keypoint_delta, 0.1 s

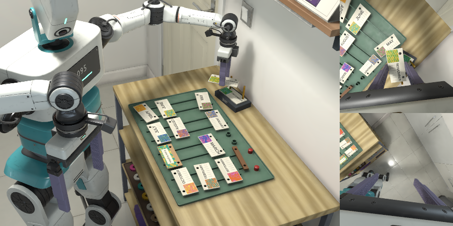R -196 744 693, 0 100 0, -41 0 -91, 128. L 234 1026 1562, 0 100 0, 35 0 94, 57. Base. Camera 1149, 0 61 79, 100 0 0

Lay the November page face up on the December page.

R500500500 L526500506522500481478500519 B500500500
